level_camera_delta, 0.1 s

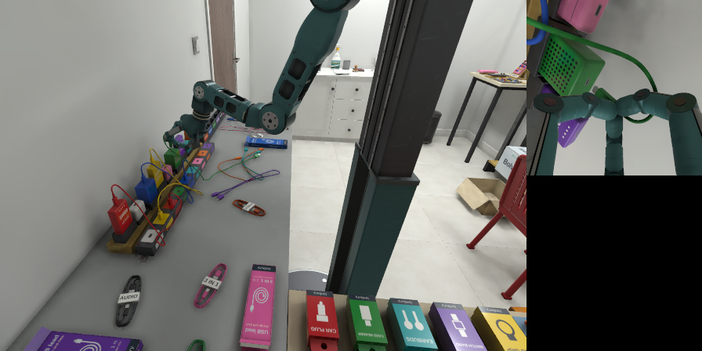R -337 425 920, -83 55 7, -55 -84 4, 0, tips 0 -6 134, 9 5 137, -9 5 137. Base. Camera 580, 1 53 85, 100 -1 0

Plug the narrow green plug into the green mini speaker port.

R502500500500499501499t500508494i484491486m516491486 B500500500
